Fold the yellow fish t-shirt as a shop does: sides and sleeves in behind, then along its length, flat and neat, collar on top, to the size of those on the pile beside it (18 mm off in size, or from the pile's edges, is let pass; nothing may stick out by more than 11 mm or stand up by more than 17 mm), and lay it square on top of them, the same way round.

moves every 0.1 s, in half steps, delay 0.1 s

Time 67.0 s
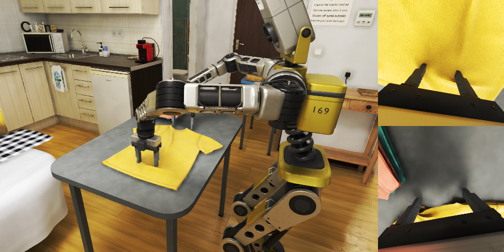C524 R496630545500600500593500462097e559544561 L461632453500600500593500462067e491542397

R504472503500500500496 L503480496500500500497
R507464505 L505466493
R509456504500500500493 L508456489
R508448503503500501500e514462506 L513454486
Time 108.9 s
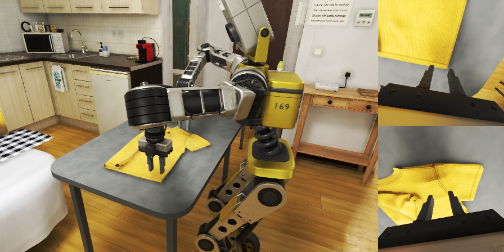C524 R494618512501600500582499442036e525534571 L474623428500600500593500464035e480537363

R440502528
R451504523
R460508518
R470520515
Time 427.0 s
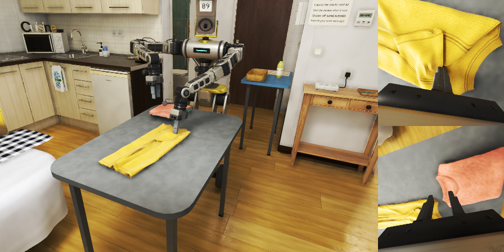C524 R455600577504600492545505589039e419536644 L486631525483597481540525588000e548556579

R502510486 L502484499
R501508484500502500500 L503478501
R501508484 L501476502
R501510484498502501500 L503476501
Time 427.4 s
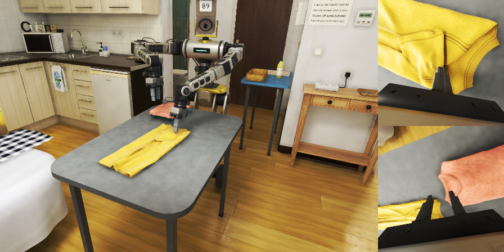C524 R456602574504600492546505588039e421537642 L486627525483597481541525588000e551553577

R501510484 L505476502501500497512
R501508484 L514478506504502495500
R500508487500502500500 L525480510505502493523
R500508487 L539484511509504491500
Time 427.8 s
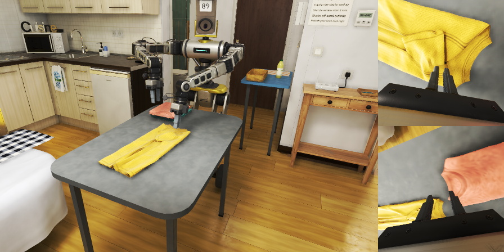C524 R456604571503600492547506588039e423538639 L488622526485597482542522588025e554549575

R501508488 L548488514511504490514
R501508488499502503500 L548490514511504490500
R501508488 L543494514508504489500
R501508488 L532502510507504492500
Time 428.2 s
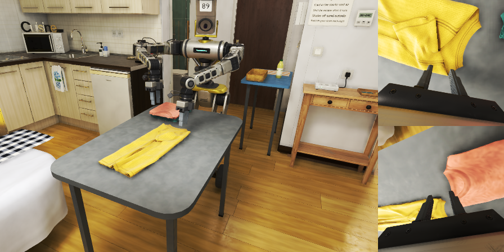C524 R456606568502600491548507587039e425539637 L498619528492599489546513588040e561546572

R499506489 L523510506506504495500
R500504491 L516518505504502495500
R501504493 L513520503503502496500
R501504493500502500500 L508520503
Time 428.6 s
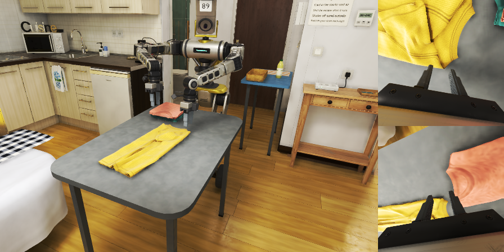C524 R456607566502600491548507587039e426540636 L503622530496600493548508587040e563547572

R501504493 L504518503501500497500
L503512501
hold
hold
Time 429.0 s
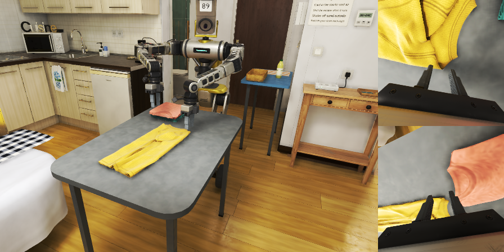C524 R456608565502600492549507587039e427541635 L504625530498600494548507587040e562549572

hold
R500502500 L499504498
R501502497 L499508498502500499500
R501504497 L500512500
R503504496 L500514500
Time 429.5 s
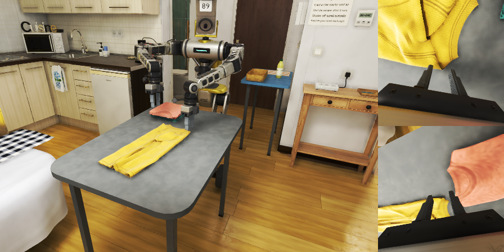C524 R456608565502600491549507587039e427541635 L504626530498600495548506587040e561550573

R503504496500498500500 L501516497502500499500
R504504495 L501518497
R504504495 L499516498
R504504495 L500516500503500501503
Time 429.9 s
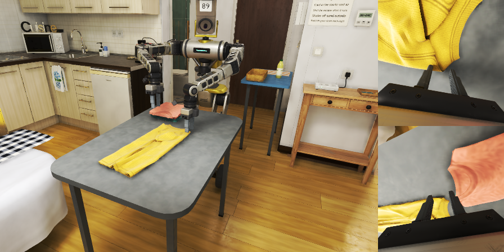C524 R457609564502600492548506587039e428541634 L504630530498600495548505587040e559553574

R503506496501500502500 L500512500
R504506494 L499510498
R504506494500498500500 L499506498
R504506495500498500500 L500504500500502500494
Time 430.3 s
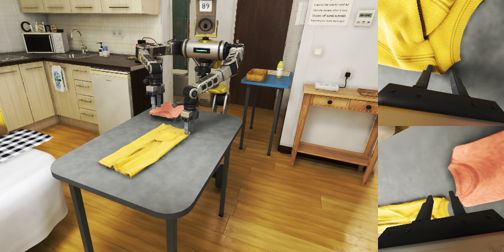C524 R458610563501600492548506587039e430542633 L504632529498600497548504587043e558554575

R506508495 L499502498
R505508493 L498502496500500500491
R504506494 L498504496
R504506494500498500500 L498502496500500500493
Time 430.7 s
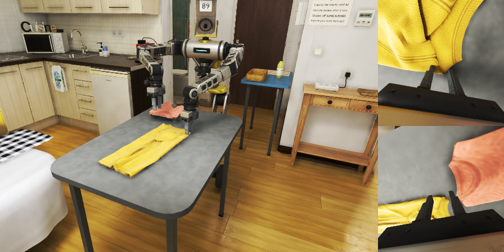C524 R459612562501600492548506588039e431543631 L503632529498600496549504587032e557554575

R505508493 L498502496
R506506495503498501500 L498504496502500499496
R504506495 L497502495
R504506494 L497502495500500500492
